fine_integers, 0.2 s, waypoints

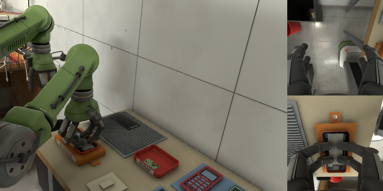R 418 26 766, 1 0 -100, -100 0 -1, 7, tips 18 -12 127, 18 11 127, -18 11 127, -18 -11 127. L 421 299 826, 0 0 -100, 0 -100 0, 126, tips 18 74 147, 18 -74 147, -18 -74 147, -18 74 147. Base. Camera 103 -520 1205, 65 65 -40, 73 -67 10
41774,2552,76645,-22124,22190,-63,721,1846,-1216,12748,1842,1105,12711,-1842,1111,12716,-1842,-1052,12740,42095,29937,82632,-31408,-7,-37,12610,1842,7399,14658,1842,-7407,14654,-1842,-7407,14654,-1842,7406,14655,0,0,0

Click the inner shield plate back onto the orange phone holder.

41593,2458,75582,-22182,22255,1,191,1846,-1016,12848,1842,805,12711,-1842,811,12716,-1842,-658,12639,42158,29944,82617,-31402,-7,-31,12610,1842,7399,14658,1842,-7408,14653,-1842,-7408,14653,-1842,7406,14654,4,14,0
